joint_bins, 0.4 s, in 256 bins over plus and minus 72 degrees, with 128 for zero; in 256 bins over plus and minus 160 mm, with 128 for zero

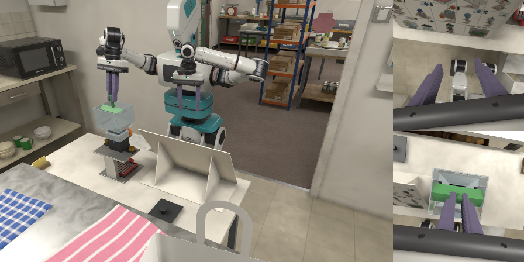R joints 121 17 -92 67 -76 99 -129, 555 -98 380, 23 0 -97, 0 -100 0, 13. L joints 119 45 -88 111 -62 103 86, 369 179 318, 0 0 -100, 27 -96 0, 66. Torso joints 318. Base. Camera 1348 706 810, -78 -39 -48, -45 89 0

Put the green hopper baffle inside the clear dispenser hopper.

122 132 126 139 124 121 134 1 128 128 128 128 128 128 128 131 128 128 128 128
